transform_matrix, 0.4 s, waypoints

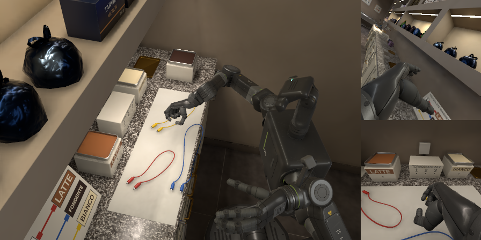R 468 -235 1018, 27 45 -85, 82 -58 -5, 12, tips 17 28 107, 17 66 107, 6 44 75, -10 40 66, -22 39 59. L 365 379 1397, 92 -35 -16, -38 -90 -21, 96, tips 15 12 123, 21 -106 124, 4 -106 125, -13 -107 122, -28 -104 102. Base. Camera 518 755 2046, -6 -70 -71, -100 4 4
right matrix: 0.514 0.816 0.265 0.468 0.683 -0.576 0.449 -0.235 0.519 -0.049 -0.853 1.018; gripper: 0.012; thumb: 0.017 0.028 0.107; index: 0.017 0.066 0.107; middle: 0.006 0.044 0.075; ring: -0.010 0.040 0.066; little: -0.022 0.039 0.059
left matrix: 0.067 -0.377 0.924 0.365 -0.250 -0.903 -0.350 0.379 0.966 -0.207 -0.155 1.397; gripper: 0.096; thumb: 0.015 0.012 0.123; index: 0.021 -0.106 0.124; middle: 0.004 -0.106 0.125; ring: -0.013 -0.107 0.122; little: -0.028 -0.104 0.102
base: 0.000 0.000 0.000

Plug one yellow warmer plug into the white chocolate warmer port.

right matrix: 0.668 0.711 0.218 0.511 0.677 -0.703 0.217 -0.309 0.308 0.002 -0.952 0.928
left matrix: 0.068 -0.377 0.924 0.365 -0.250 -0.903 -0.350 0.379 0.966 -0.207 -0.156 1.397
